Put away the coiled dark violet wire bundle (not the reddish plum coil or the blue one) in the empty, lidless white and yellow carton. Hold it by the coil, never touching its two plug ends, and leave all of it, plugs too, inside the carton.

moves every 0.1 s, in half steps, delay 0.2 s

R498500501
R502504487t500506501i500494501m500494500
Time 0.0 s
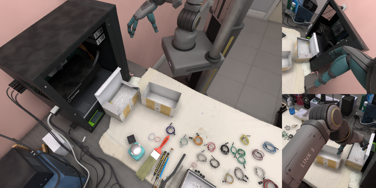C558 R499588377500600500402500481081t513490603i518589604m503590605e565553451

R511512466t500511501i500489501m500488500
R520524434t500511501i500488501m500488500
R529534402500502500500t500512500i500489500m500488500
R536546382t500511500i500489500m500488500
R541552370t500512500i500489500m500488500
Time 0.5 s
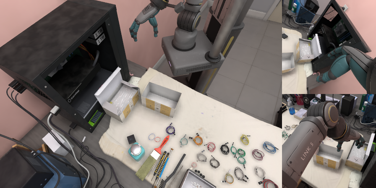C558 R501591369500600500402500481063t513502605i518576606m503577605e562552446

R543556369497502499500t500513500i500489500m500488500
R543560369497502499500t500511500i500488500m500488500
R540566373497504499500t500510500i500494500m500495500
R540570373t500503500i500494500m500495500
R540576376500502500500t500503500m500496500
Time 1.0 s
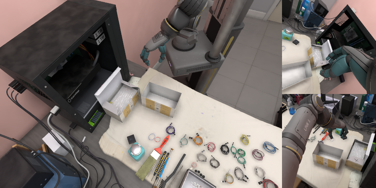C558 R509601344500600500401500483029t513518605i518560606m503560605e553554428

R540580380500502500500t500502499i500496499m500498499
R538586386t501512497i500491498m500496499
R536594390498502501500t500503499i500498499m500499499
R534602398498502501500t501507499i500495499m500497500
R529610405t499496502i500504501m500501501
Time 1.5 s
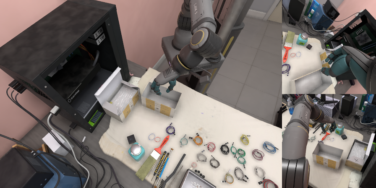C558 R517617320500600501401500485015t513527603i518552604m504556605e547565405

R527620418497502499500
R522628430497504499500
R518626446t500498500
R511614464
R507594480498502501500
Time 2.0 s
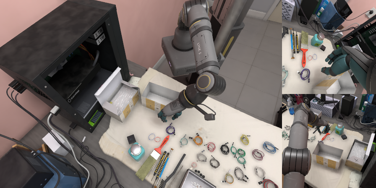C558 R522640304500600500401500487021t512523605i518556605m503556605e548582388

R502572492
R501546497
R500526500
R498510501
hold
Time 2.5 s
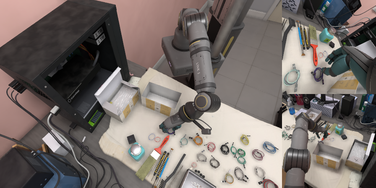C558 R523654301500600500401500488021t513523604i518556605m503556605e549589384

hold
hold
hold
hold
R499496503
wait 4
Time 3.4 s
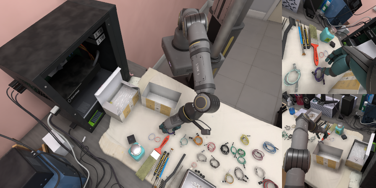C558 R523654301500600500401500488021t513523604i518556605m503556605e549589384

R498502504
R497506506
R494508510
R495510512
R495510512
R494512510
R495512507
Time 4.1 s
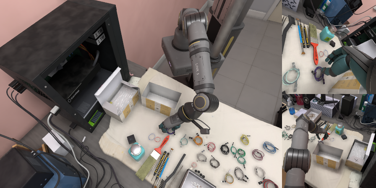C558 R523656302500600500401500488021t513523604i518556605m503556605e549588385

R495512507502500499500
R497512506
R497514506
R499514505
R498514504
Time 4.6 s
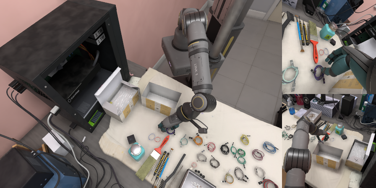C558 R522658304500600500401500488021t513523604i518556605m503556605e548588385

R499514503
R499516503
R499516503
R499516503
R498514501
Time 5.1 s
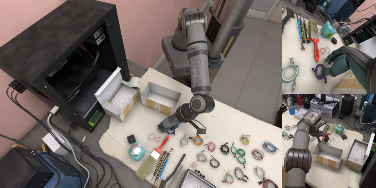C558 R522662304500600501401500488021t513523604i518556605m503556605e548589384

R498514501
R498514501
R498514501
R499514503
R498498501
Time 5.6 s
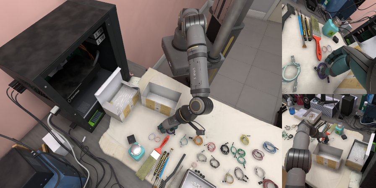C558 R522665304500600501401500488021t513523604i518556605m503556605e548590384

Ri500501500
hold
hold
hold
hold
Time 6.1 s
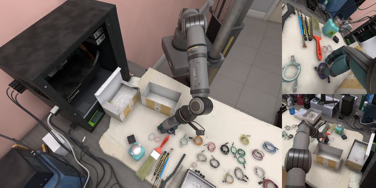C558 R522665304500600501401500488022t513522604i518556605m503556605e548590384

Rt500503500i500497500m500496500
R498500501t500505500i500495500m500495500
Rt500505500m500494500
Rt500505500i500495500m500494500
Rt500505500i500495500m500494500
Ri500495500m500494500
Rt500505500i500495500m500494500
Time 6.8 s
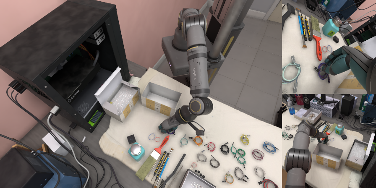C558 R522665304500600501401500488009t513528605i518550605m504549606e548590384

Rt500505500i500495500m500494500
Rt500505500i500495500m500494500
R499500503t500506499i500494499m500494499
R499492503t500507499i500494498
R499478503t500508499i500494498m500497499
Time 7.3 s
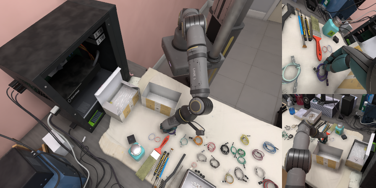C558 R522664304500600501401500488000t513532605i518544606m503541606e548590384

R501448502t500505498i499498499
R499424503t501510497i499495498m501496498
R499432503t501511496i499493498m501495498
R499456503
hold
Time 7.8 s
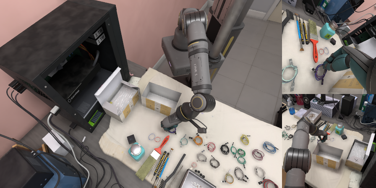C558 R522656304500600500401500488000t513534605i518542605m504539606e548586386

hold
R498496501
hold
hold
hold
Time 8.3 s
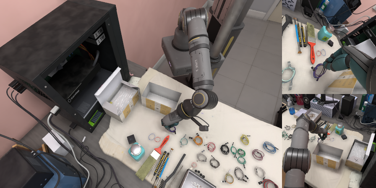C558 R522653304500600501401500488000t512536605i518541605m504538606e548586386

hold
hold
hold
hold
hold
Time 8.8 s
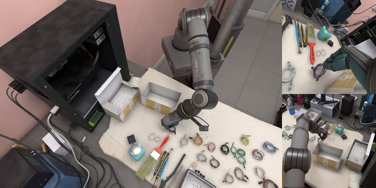C558 R522653304500600501401500488000t512536605i518541605m504538606e548586386

R499474503500508500500
R499446503500518500500
R499412505500524500500
R497390511499526498500
R496376516499526498500
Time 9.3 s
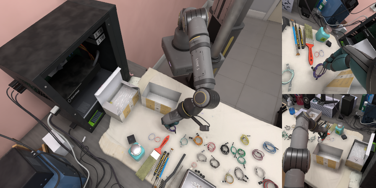C558 R522647304500600501400500494000t512536605i518541605m504538606e549586386

R493372525500526500500
R491374537500528500500
R488380551500528500500
R482396573500528500500
R475418590500526500500
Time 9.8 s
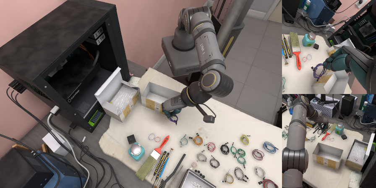C558 R521624309500600500401500512000t512536605i518541605m504538606e551583387

R471454606500526500500
R470490616500526500500
R470530616500528500500
R472560608500528500500
R475586590502528499500
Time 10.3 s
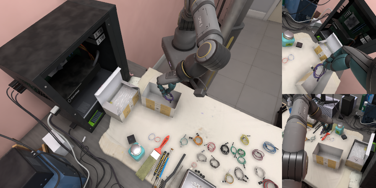C558 R516615328500600499404500529000t512536605i518541605m504538606e549567402

R481604568502526499500
R488618544502520499500
R493624525
R497630511e483526470
R499628505
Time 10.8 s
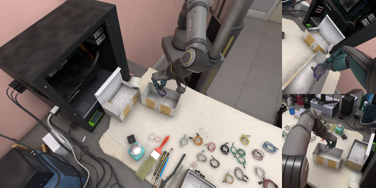C558 R512635341500600500410500544000t512536605i518541605m504538606e548564406

R499618503
R499602503
R499580503
R499560503
R500540500
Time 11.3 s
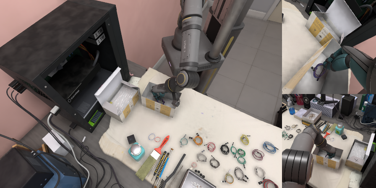C558 R512657341500600500410500545000t512536605i518541605m504538606e545570399

R498526501
R498514501
hold
hold
hold
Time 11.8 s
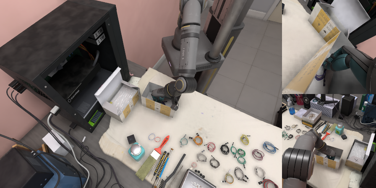C558 R512663341500600500410500545000t512536605i518541605m504538606e545572397

hold
hold
Rt501507498i499497499m500499499
Rt501500499i500503500m499506500
Rt500493499i500508500m499511500
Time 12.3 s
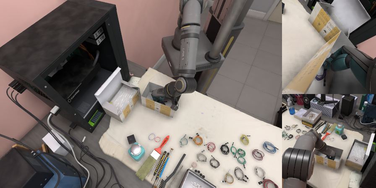C558 R512663341500600500410500545000t512536605i518541605m504538606e545572397

Rt500490500i500510501m500514500
Rt500490500i500512499m500512500
Ri500508499m500506500
Rt500498500i500503500
hold
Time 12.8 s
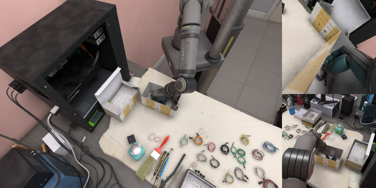C558 R512663341500600500410500545015t513526604i518553605m503553605e545572397

R498492501
R498480501
R498460501
R499436503
R501412502
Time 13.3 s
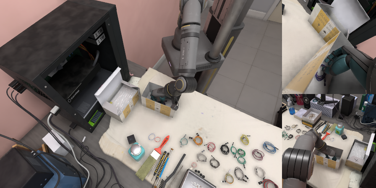C558 R512661341500600500410500544015t513526604i518553606m503553605e545572398

R501390502
R500374500
R498364501
R499374503
R498392504
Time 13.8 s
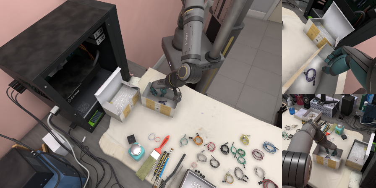C558 R512640341500600499410500544015t513526604i518553606m503553605e547565405

R498424504
R498454501
hold
hold
hold
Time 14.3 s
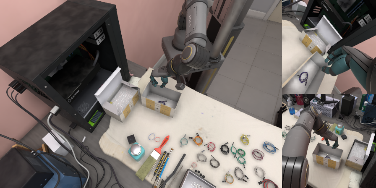C558 R512626341500600500410500544015t513526604i518553606m503553605e548563408

hold
hold
hold
hold
hold
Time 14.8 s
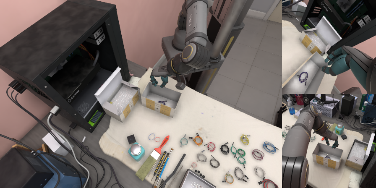C558 R512625341500600500410500545015t513526604i518553606m503553605e548563408

hold
hold
hold
hold
hold
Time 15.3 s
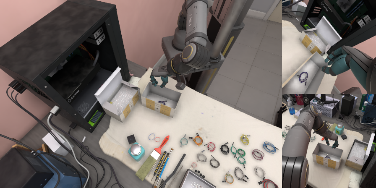C558 R512625341500600500410500545015t513526604i518553606m503553605e548563408

done
